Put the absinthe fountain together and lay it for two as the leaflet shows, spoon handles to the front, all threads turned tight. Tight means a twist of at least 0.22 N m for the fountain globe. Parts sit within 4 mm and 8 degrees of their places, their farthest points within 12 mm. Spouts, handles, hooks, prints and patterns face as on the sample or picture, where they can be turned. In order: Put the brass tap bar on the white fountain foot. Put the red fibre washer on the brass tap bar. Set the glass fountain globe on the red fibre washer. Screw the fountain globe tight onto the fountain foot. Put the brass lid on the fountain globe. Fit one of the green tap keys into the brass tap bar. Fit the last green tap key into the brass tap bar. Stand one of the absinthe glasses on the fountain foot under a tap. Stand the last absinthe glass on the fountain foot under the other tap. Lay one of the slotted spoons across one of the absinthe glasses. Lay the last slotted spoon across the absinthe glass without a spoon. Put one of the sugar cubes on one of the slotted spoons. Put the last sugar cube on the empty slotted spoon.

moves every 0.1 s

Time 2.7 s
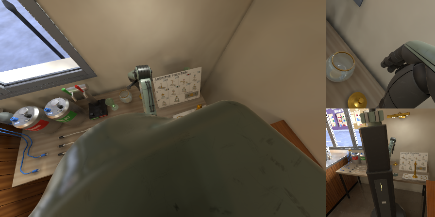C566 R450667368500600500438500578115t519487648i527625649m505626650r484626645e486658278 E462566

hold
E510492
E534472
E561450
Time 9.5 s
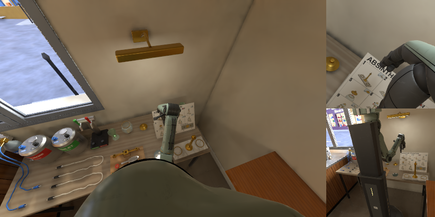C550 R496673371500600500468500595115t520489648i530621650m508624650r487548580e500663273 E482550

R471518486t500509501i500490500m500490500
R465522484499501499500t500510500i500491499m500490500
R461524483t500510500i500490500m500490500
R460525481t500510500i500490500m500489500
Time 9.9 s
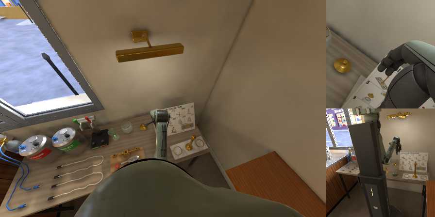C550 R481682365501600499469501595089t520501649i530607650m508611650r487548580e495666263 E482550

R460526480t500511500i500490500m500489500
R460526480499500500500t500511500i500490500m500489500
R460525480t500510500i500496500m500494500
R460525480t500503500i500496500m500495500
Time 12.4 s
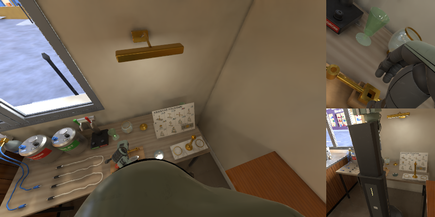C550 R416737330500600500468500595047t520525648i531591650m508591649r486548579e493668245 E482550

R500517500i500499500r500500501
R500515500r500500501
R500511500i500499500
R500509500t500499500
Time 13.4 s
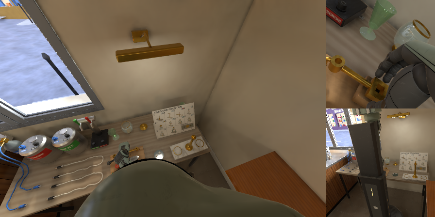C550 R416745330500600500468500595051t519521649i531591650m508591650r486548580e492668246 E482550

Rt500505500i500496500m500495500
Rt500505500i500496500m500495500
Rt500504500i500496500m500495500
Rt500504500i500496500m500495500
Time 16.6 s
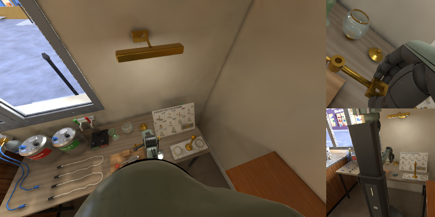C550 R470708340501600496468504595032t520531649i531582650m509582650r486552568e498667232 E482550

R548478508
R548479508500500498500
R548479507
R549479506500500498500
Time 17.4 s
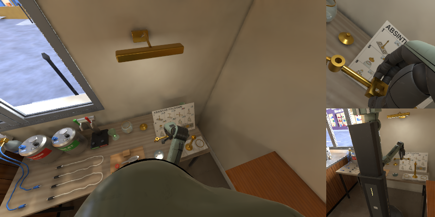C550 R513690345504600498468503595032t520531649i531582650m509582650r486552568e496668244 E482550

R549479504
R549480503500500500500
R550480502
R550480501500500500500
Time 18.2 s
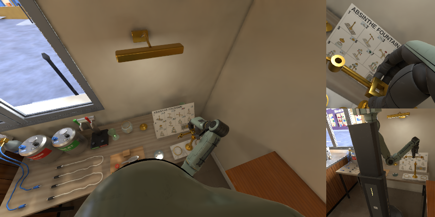C550 R555677345500600500468500595032t520531649i531582650m509582650r486552568e516663265 E482550

R523515499500500500500
R509517499
R501512500
hold
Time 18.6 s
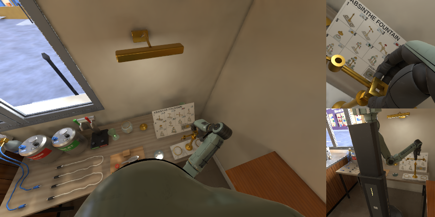C550 R560683345500600500468500595032t520531649i531582650m509582650r486552568e519663265 E482550

R499500500
hold
hold
R499506501501500500500
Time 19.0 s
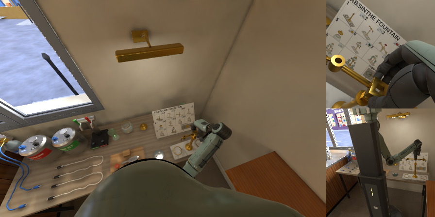C550 R560684345500600500468500595032t520531649i531582650m509582650r486552568e518663265 E482550

R499513502
R499516501501500499500
R500514501t503527491
R500514500
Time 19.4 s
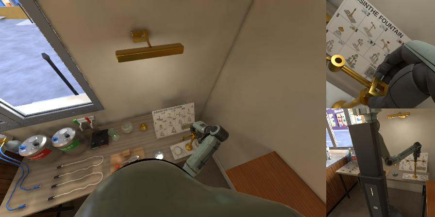C550 R560691346501600501468500595032t520531649i531582650m509582650r486552568e516664263 E482550

R500514500
R500514500
R500514499
R500512499
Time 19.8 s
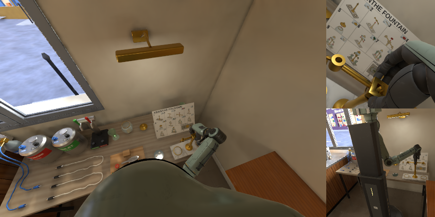C550 R560698346501600501468500595032t521531648i531582650m509582650r486552568e514665261 E482550

R500510500
R499506500
hold
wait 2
R500503500t501514497i499493499m499493498
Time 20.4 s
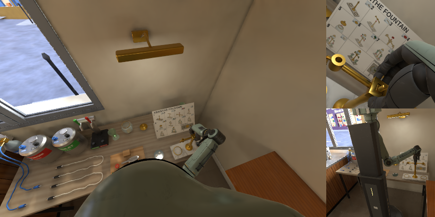C550 R560699346501600502468499595032t521530648i531582650m509581650r486552568e514665261 E482550

Rt500501500i500500501m500499500
Rt500499500i500501500m500501500
hold
Ri500501500m500501500
Rt500500499i500501500m500501500
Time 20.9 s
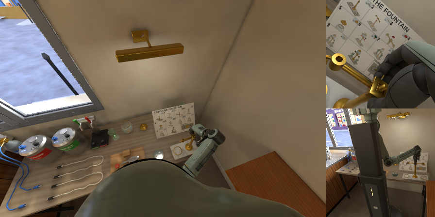C550 R560700346501600501468499595036t520528649i531583650m509583650r486552568e514665261 E482550

Rt500496500i500505500m500505500r500500501
Rt500492500i500507499m500509499r500498505
Rt499494501i500506500m500507500r500499506
Rt499497500m499503500r500499506
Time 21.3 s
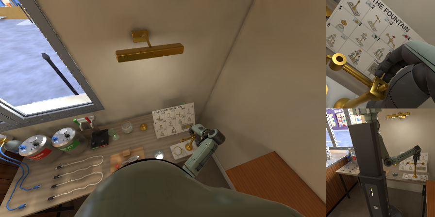C550 R560700346501600501468499595050t520521649i531590650m509591650r486551572e514665261 E482550

Rr500499506
Rt500501500r500498505
hold
Rr500499502
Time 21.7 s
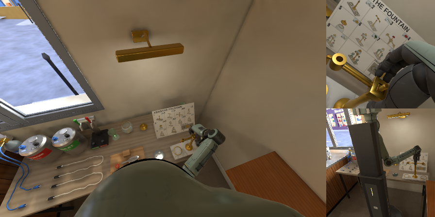C550 R560700346501600501468499595050t520522649i531591650m508591650r487548579e514665261 E482550

hold
hold
R500493500
R500485500
R500477500
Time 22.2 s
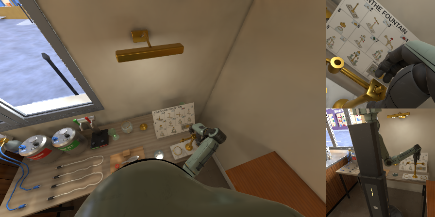C550 R560696346501600501468499595050t520522649i531591650m508591650r487548580e514665261 E482550

R500473500
R500475500
R500483500
R500492500
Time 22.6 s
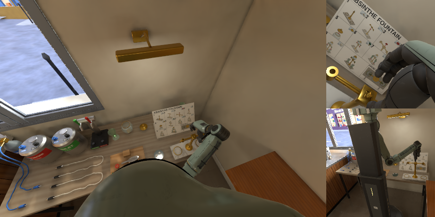C550 R560686346501600501468499595050t520522649i531591650m508591650r487548580e517664263 E482550

hold
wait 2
Rt500499500i499501500m500499500
Rt499492502i497510502m499489496
Rt500479502i495518502m499470476
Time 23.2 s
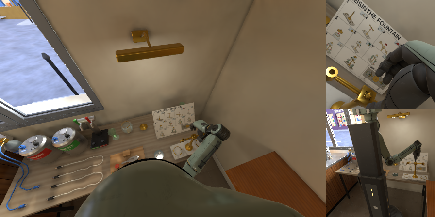C550 R560686346501600501468499595055t519516650i529598652m507583646r487548580e517664264 E482550

Rt500475500i493524499m500464452
Rt500475497i493520497m500477453
Rt500485497i494515497m501493473
Rm501498490
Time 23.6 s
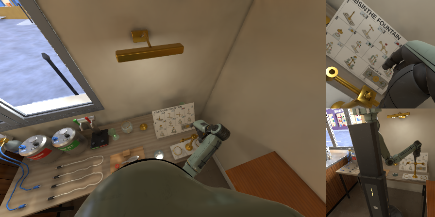C550 R560686346501600501468499595081t519488648i521624649m507552595r487548580e517664264 E482550

Rm501500494
Rm500501495
hold
hold
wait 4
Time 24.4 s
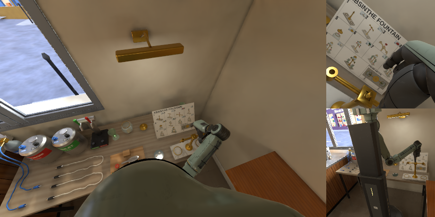C550 R560686346501600501468499595083t519487648i520625648m508553590r487548580e517664264 E482550

R492502499t500502501i499492502
R483505497500499500500t500506501i499488501
R473509495500497500500t500509501i500487501
R464512494499495501500t500511501i500489500
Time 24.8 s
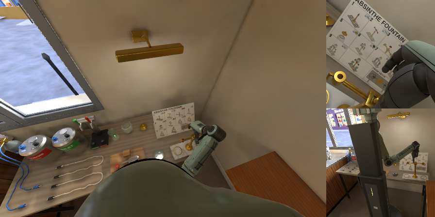C550 R553688345501600501466499594071t519492648i519612650m508553590r487548580e512665261 E482550

R456515493499493501500i500490500
R451516492499491501500t500506499i500490496
R450517491498490501500t500505498i501490490
R450516491498489501500t500507499i502491485
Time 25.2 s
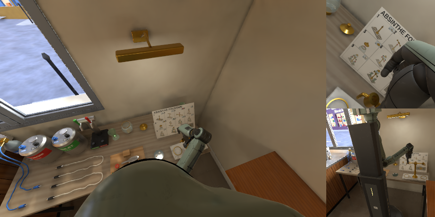C550 R532695341501600498454502589053t520503649i520597645m508553590r487548580e503667252 E482550

R450516491498489501500t500508499i502493487
R450516491498489502500t500509495i501497492
R450517490499489502500t501510487i501497496
R450516490499489502500t502511481
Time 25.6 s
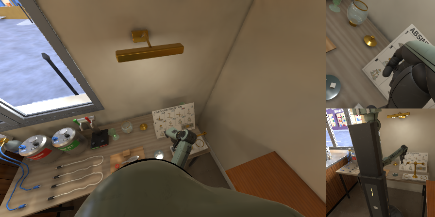C550 R510703337500600496440503580036t520516643i522590631m508553590r487548580e496668244 E482550

R450516490499489501500t501509492i500497499
R450516489499489501500t499505503i501493498m500500497r500500498
R451516489500490502500t500499499i500501500m500499500r500500501
R450516489500490502500t500500497i500500499r500500501
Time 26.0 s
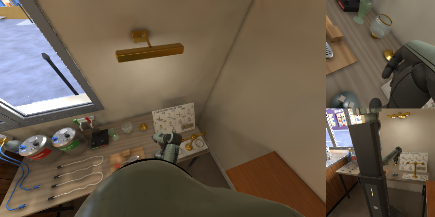C550 R488710332500600494428504569026t521524636i523585629m508553588r487548579e494668236 E482550

R450516488500490502500t501500494i499504501m500500502r500500501
R450515488500490502500t501500496
R450516488500490502500
R451515488500490502500
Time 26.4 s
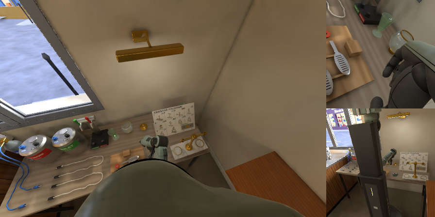C550 R466717326501600494418504557028t522524629i522589630m508552590r487548580e496667232 E482550

R451515487500490502500
R450515486500490502500
R450515485501490502500
R450514485501490502500
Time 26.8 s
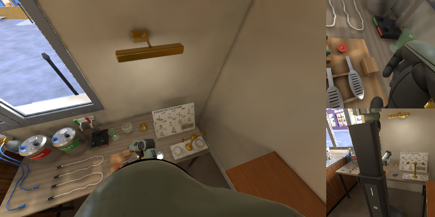C550 R444723320501600494410503543028t522523629i522589630m508552590r487548580e498667233 E482550

R450513485501490502500
R450513484502491502500
R450513484502491502500
R451513484502491503500
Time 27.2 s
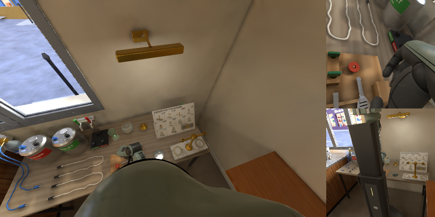C550 R422729313501600496404502530028t522523629i522589630m508552590r487548580e498668238 E482550

R452516483502491503500
R455520484503491502500
R465525488502492502500
R477527493501494502500
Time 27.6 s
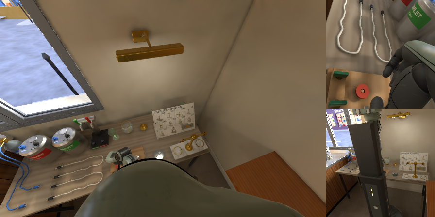C550 R404739306500600500401500516028t522523629i522589630m508552590r487548580e494668245 E482550

R488523497501497502500
R496517500
R499509501500499501500
hold
